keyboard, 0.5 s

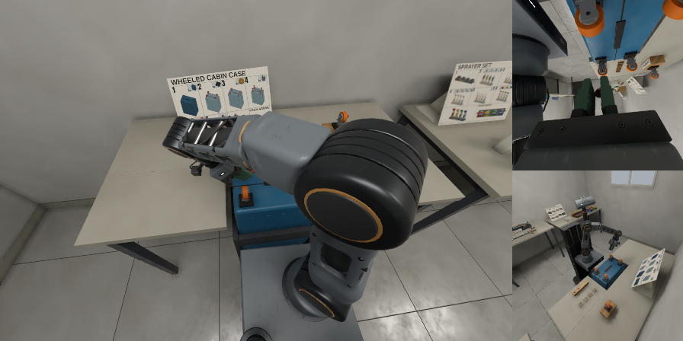R -30 408 312, 65 75 9, -14 0 99, 13. Base. Head -5 52. Camera 609, 0 79 62, 100 0 0

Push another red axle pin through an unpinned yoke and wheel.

> a91 f58 s11 i2 l15 x13
